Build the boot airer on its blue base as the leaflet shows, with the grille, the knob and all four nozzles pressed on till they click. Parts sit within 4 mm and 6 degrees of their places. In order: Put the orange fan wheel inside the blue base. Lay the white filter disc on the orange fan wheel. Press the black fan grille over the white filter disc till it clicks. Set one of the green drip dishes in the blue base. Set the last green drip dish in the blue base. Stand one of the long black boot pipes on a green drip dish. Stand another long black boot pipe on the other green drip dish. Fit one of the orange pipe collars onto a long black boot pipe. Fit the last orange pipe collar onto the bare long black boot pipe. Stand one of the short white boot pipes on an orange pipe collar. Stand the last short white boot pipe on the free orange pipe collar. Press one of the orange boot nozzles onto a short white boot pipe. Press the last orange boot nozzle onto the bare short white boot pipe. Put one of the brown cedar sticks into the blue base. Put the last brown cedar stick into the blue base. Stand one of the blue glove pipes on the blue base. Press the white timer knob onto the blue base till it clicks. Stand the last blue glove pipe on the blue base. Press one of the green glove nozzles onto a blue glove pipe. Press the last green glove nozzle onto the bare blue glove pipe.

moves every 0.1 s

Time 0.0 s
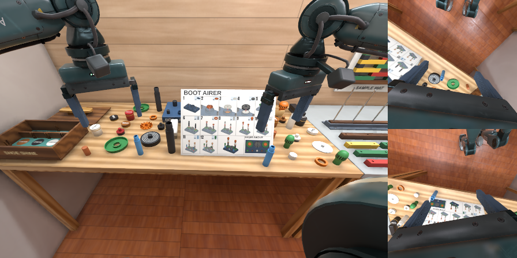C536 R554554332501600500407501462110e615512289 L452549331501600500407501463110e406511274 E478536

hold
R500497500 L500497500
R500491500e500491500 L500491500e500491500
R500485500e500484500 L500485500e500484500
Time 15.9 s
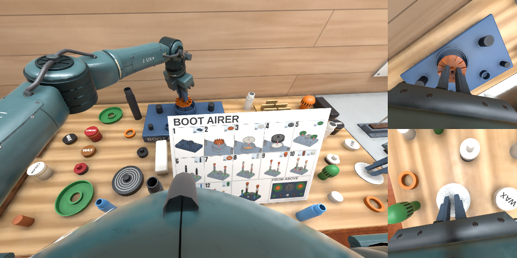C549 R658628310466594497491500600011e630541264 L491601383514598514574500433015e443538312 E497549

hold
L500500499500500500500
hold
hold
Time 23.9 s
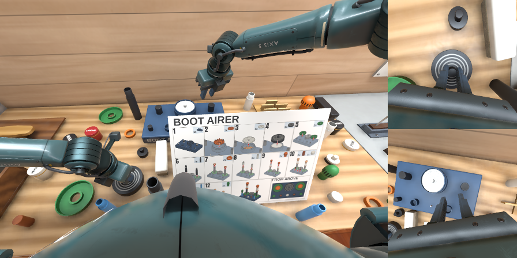C549 R516591374485594531589500545028e575512312 L444624306506598519594500467020e376537276 E497549

R543477484499500500500e542484479
R543477484e540487477
R543478483e540489475
R542478483e541497474
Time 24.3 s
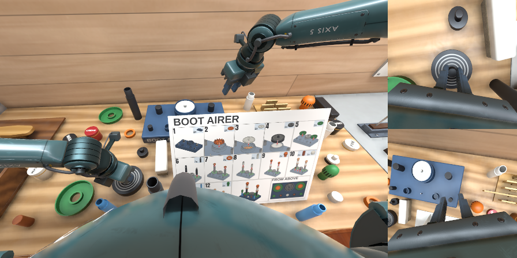C549 R534580366484594531589500545028e594506302 L444624306506598519594500467020e376538275 E497549

R542478483e542505472
R543478484
R543479484
R543478483
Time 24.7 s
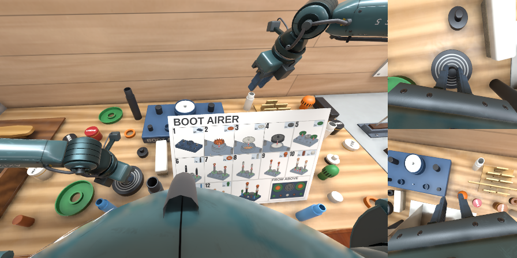C549 R553571359485594531589500545028e611508289 L444624306506598519594500467020e376538275 E497549

R543479483
R543480484
R543480484
R542480484500500500500e519510469
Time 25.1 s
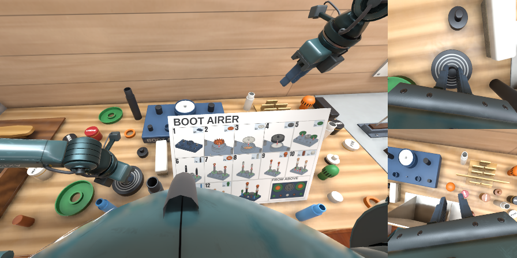C549 R572561351484594531589500545028e623513274 L444624306506598519594500467020e376538275 E497549

R537485486
R528490489
R516495494
hold
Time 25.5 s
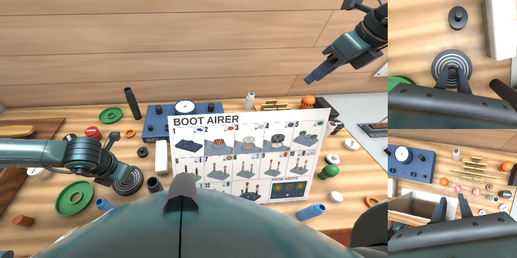C549 R582557347484594531589500545028e628517265 L444624306506598519594500467020e376538275 E497549

R500500501
hold
L500498501500500500505
L502484503
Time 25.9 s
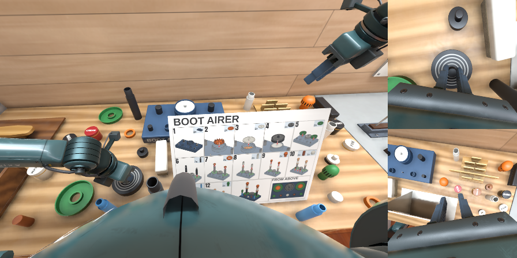C549 R582557347484594531590500545028e628517265 L444622306506598518594500467020e376537275 E497549

L505468508
L512464520e507481511
L519468532e515481523
L524474540e524484531
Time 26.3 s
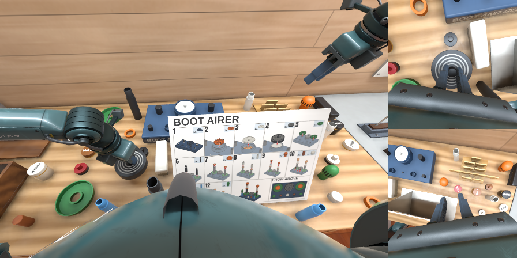C549 R582558347485594531590500545028e628517265 L450608316506598518594500467020e379531280 E497549

L527480543e527487532
L528485545e529490531
L527488546
L527490546
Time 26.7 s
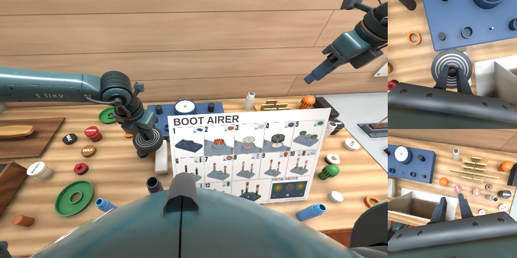C549 R582557347485594531590500545028e628517265 L463601336506598518594500467020e392526293 E497549

L528492546
L528493546
L528495546
L527496547
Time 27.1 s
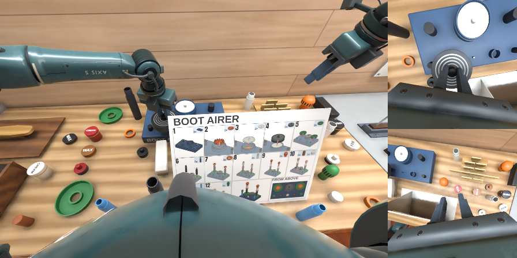C549 R582557347485594531590500545028e628517265 L475599357506598518594500467020e409527304 E497549

L527498547
L528499547
L527500546
L523502540
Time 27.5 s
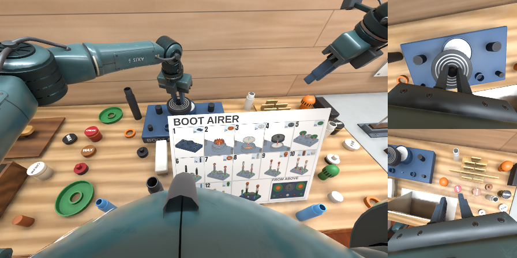C549 R582557347485594531590500545028e628517265 L488598376507598518594500467020e431532311 E497549

L517504531
L509503517
hold
L498501501
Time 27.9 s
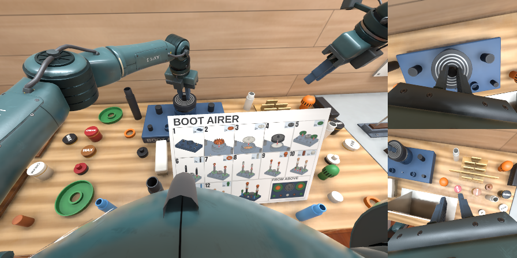C549 R582557347485594531590500545028e628517265 L492599383507598519594500467020e444536312 E497549

hold
L499502501500500500490
L499506501
L499510502
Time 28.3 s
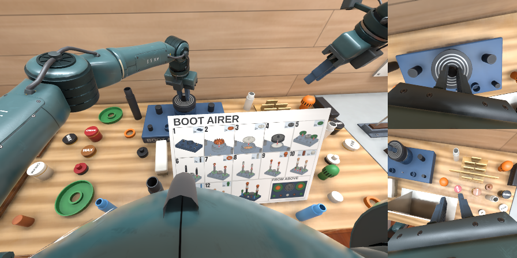C549 R582557347485594531590500545028e628517265 L491601383507598519594500467020e444536312 E497549

L499511502
L500509501
L500508500
L500509500
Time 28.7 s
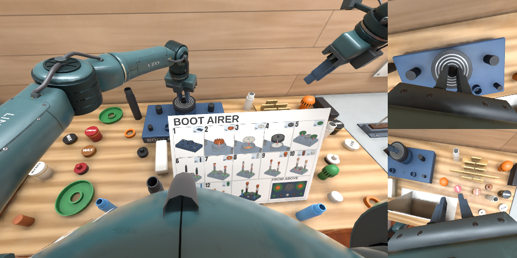C549 R582557347485594531590500545028e628517266 L491603384508598519594499467020e445539313 E497549

hold
hold
hold
L501501499
L501494499
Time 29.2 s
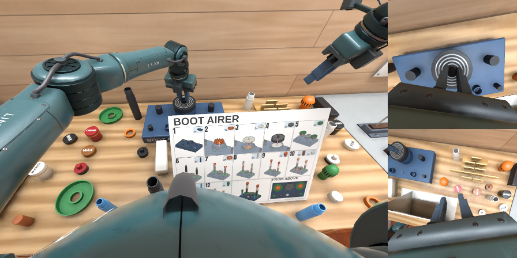C549 R582557347485594531590500545028e628517266 L491603384508598519594499467020e444539312 E497549

L500488497
L499487494
L499492496
hold
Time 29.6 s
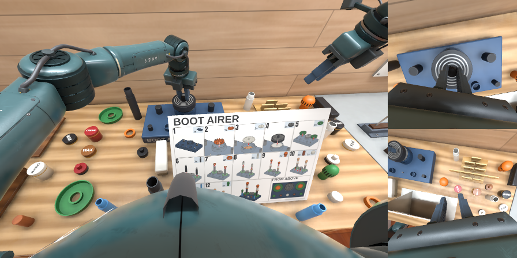C549 R582557347485594531590500545028e628517266 L491599382507598519594500467020e442535312 E497549

hold
hold
L501505501
L502510503
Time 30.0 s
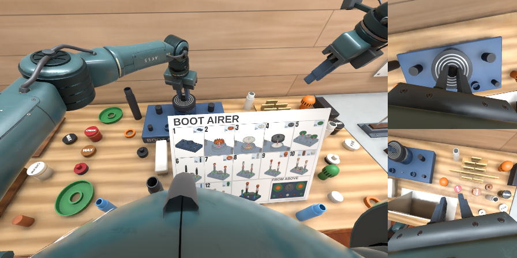C549 R582557347485594531590500545028e628517265 L491600382507598519594500467020e443536312 E497549

L502511502
L501510501
L500508500
L500508500
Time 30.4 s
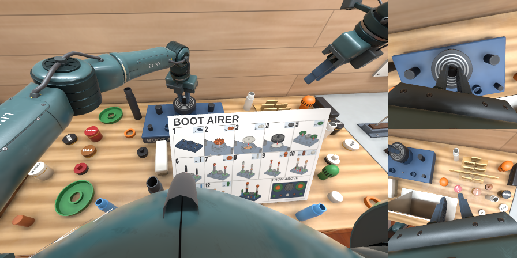C549 R582557347485594531590500545028e628517265 L491604383506598519594500467020e444539312 E497549

hold
hold
hold
L500507499
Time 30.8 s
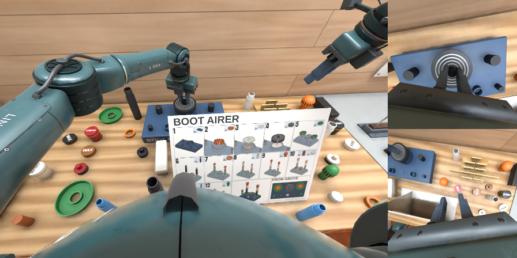C549 R582557347485594531590500545028e628517265 L491605383507598519594500467020e445539312 E497549

L500512500
L500516500
L500520500
L500521499
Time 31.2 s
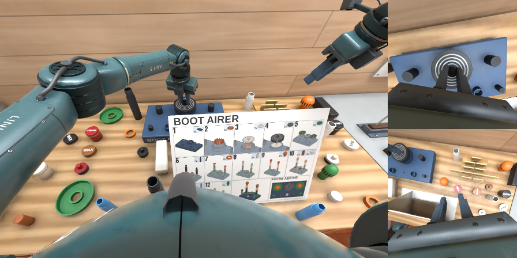C549 R582557347485594531590500545028e628517266 L492606384507598520594500467020e446540313 E497549

L500519499
L500512498
L499505498
L500503498
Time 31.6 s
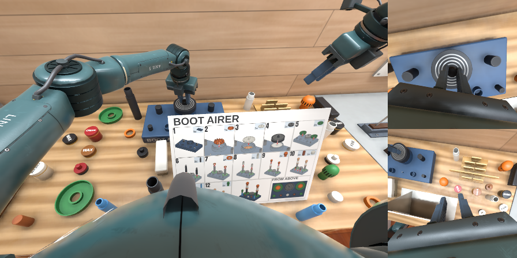C549 R582558347485594531590500545028e628517265 L492605383507598520594500467020e444539312 E497549

hold
L500503498
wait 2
L500501498
L500499498
L500498498
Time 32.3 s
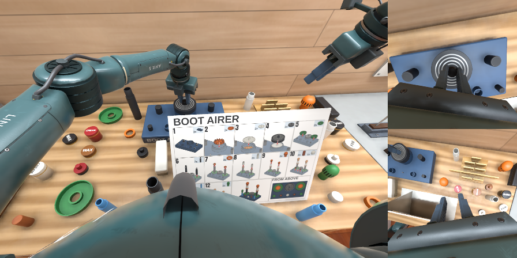C549 R582557347485594531590500545028e628517265 L492605383507598520594500467020e444539312 E497549

hold
hold
L500499498499500500516
hold
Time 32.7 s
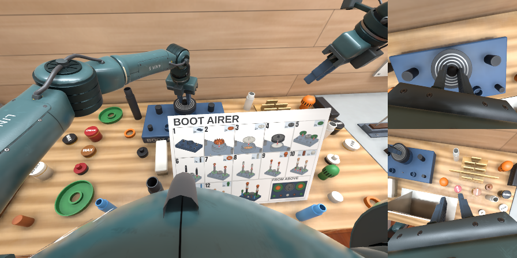C549 R582557347485594531590500545028e628517265 L492605383507598519594500467030e444539312 E497549

L499497499
L499495500500500500522
L497490497
L493486493501500500500
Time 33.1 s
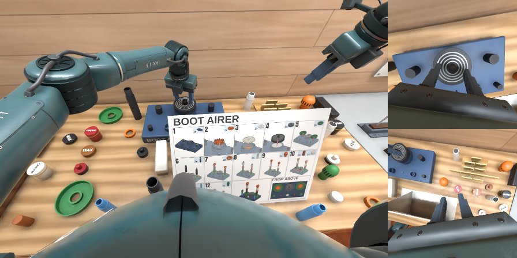C549 R582557347484594531590500545028e628517265 L491602382507598519594500467056e442538312 E497549

Re500500500 L484490484502500500500e463483498
L474498474503500499500
L468503467504500498500
L465505463504500498500
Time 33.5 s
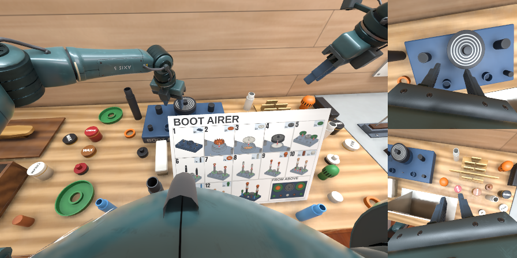C549 R582557347484594531590500545028e628517265 L479601370509596525594500467056e422531309 E497549

L464506461504500499500
L464506461504501498500
L465507461504501498500
L464507462505500498500
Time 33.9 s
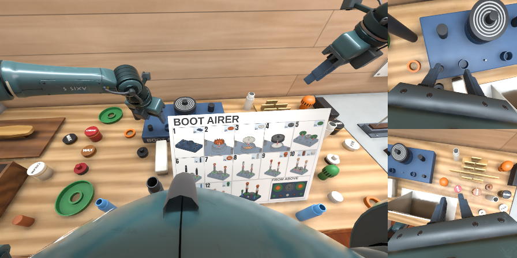C549 R582558347484594531590500545028e628517265 L463604353511594532594500466056e399529299 E497549

L464507462505500498500
L464508461504500499500e459502461
L464509461504500499500e463503458
L464509462504500499500
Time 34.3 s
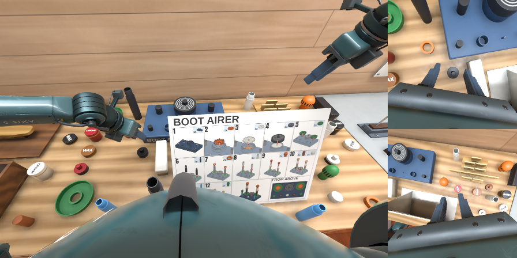C549 R582558347484594531590500545028e628517265 L447607336514591539594500467056e380531282 E497549

L464508462504500498500
L464509462504500498500
L464509461504500498500
L464509461504500499500
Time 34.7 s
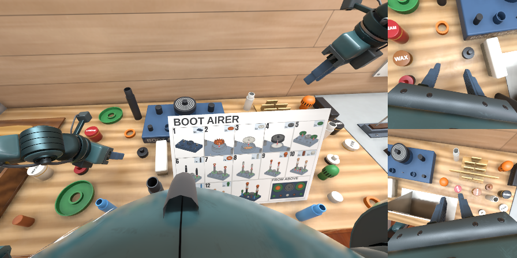C549 R582558347484594531590500545028e628517265 L431611319516588545594500467056e367536255 E497549

L464510462504500499500
L464510462505500498500
L464510461505500498500
L464510462504500499500
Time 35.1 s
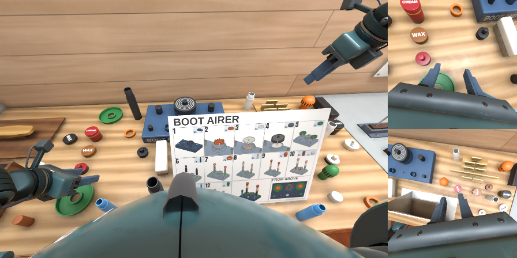C549 R582558347484594531590500545028e628517266 L415615303519584552594500466056e366538221 E497549

L468510467503500499500
L474510473503500499500
L483507483
L493503494501500500500
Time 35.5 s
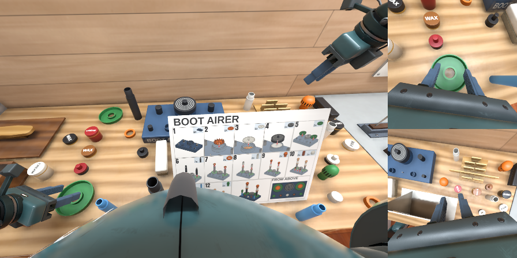C549 R582558347484594531590500545028e628517266 L405618293519581555594500466056e371534203 E497549

hold
hold
L500510500
L500520500
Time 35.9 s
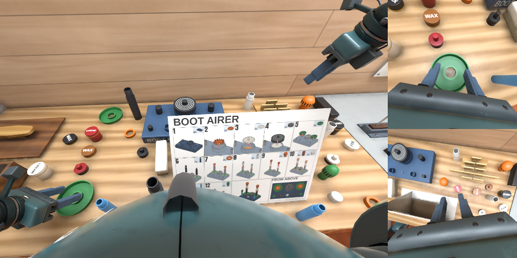C549 R582558347484594531590500545028e628517266 L405622293519581555594500466056e371535204 E497549

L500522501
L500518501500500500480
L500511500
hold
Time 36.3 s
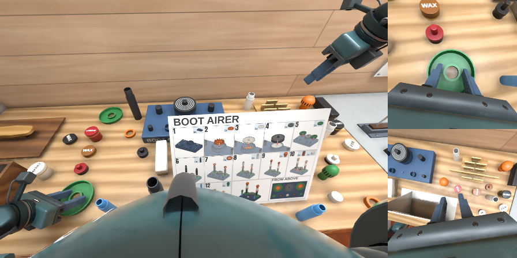C549 R582558347485594531590500545028e628517265 L405628293520581555594500466043e369539208 E497549

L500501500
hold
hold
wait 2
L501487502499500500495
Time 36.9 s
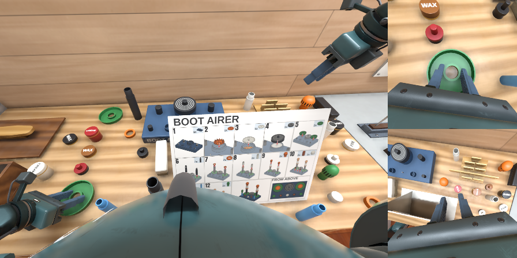C549 R582558347485594531590500545028e628517265 L405628293519581555594500466039e369539208 E497549

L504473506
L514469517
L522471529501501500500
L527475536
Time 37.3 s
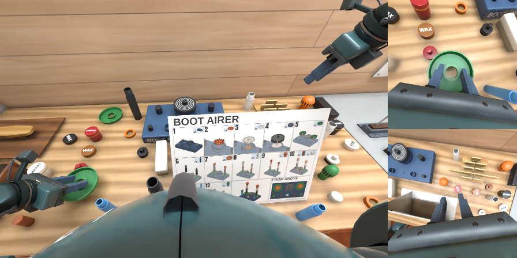C549 R582558347485594531590500545028e628517265 L412615302520581555594500465040e368537211 E497549

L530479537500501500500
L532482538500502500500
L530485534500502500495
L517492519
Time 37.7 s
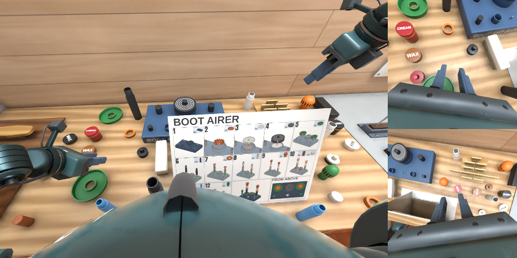C549 R582558347485594531590500545028e628517265 L425607317521582554593500463029e364538234 E497549

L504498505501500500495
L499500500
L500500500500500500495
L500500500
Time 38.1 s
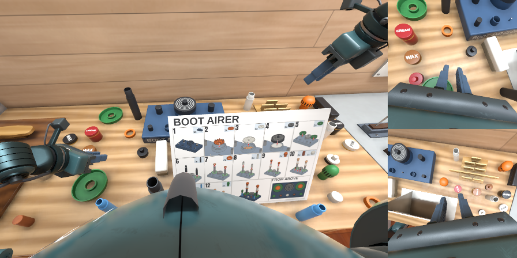C549 R582558347485594531590500545028e628517265 L425607317521582554593500463019e364538236 E497549

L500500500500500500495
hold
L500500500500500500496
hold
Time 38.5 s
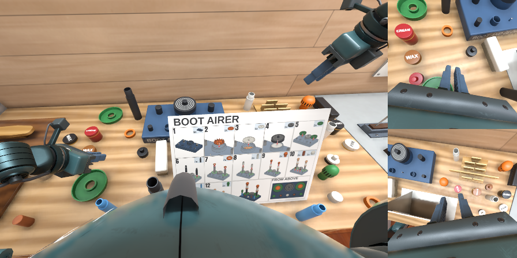C549 R582558347485594531590500545028e628517265 L425607317521582554593500463010e364538236 E497549

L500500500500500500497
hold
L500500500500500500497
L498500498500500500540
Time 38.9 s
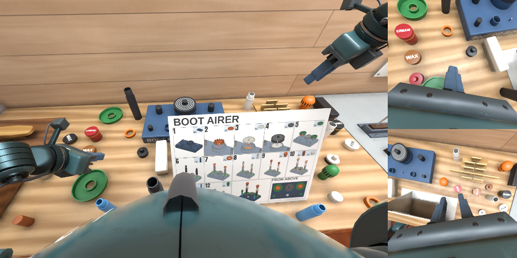C549 R582558347485594531590500545028e628517265 L425607317521581554593500463000e364538236 E497549

L492500492500499500540
L485505484500499500540
L478516475500499500540
L476525472500498500537
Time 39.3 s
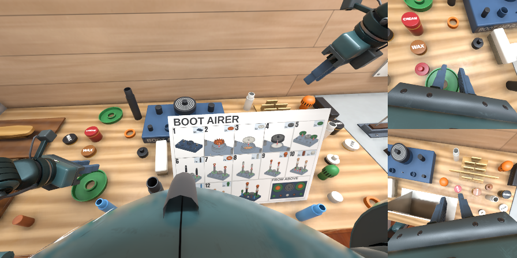C549 R582558347484594531590500545028e628517265 L418612309520581555594500465033e365538226 E497549

L479526477
L486522484500499500500
L493512492
hold
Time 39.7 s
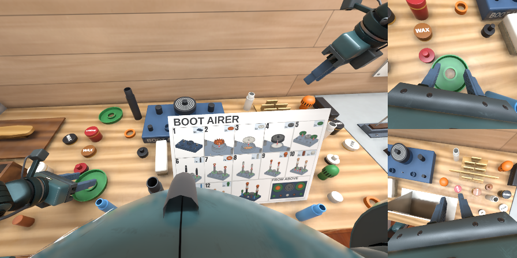C549 R582558347485594531590500545028e628517265 L413619303519581555594500467056e366538218 E497549

hold
L499510500
L499519499
L500520499
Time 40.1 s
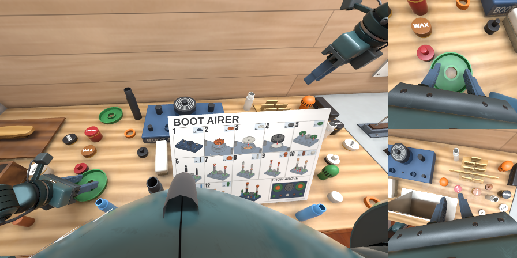C549 R582558347485594531590500545028e628517265 L412624303519581555594500467056e366538221 E497549

L500516500500500500480
L500510500
L500504500
hold
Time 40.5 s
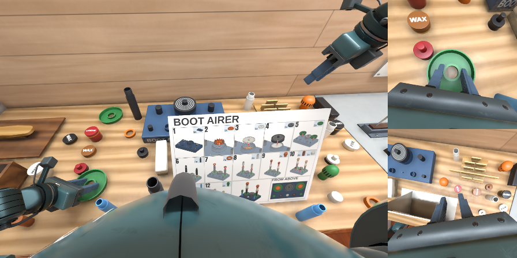C549 R582558347485594531590500545028e628517265 L412628303519581555594500467039e365539225 E497549

L500500500
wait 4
L503484503500500500495
L507468506
L519464513500502500500
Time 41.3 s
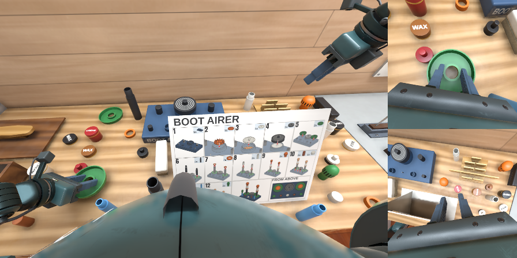C549 R582558347485594531590500545028e628517265 L414621305519581555594500467038e366538222 E497549

L530467523500504500500
L537472530500504500500
L540477531500504500500
L542480531501505500500
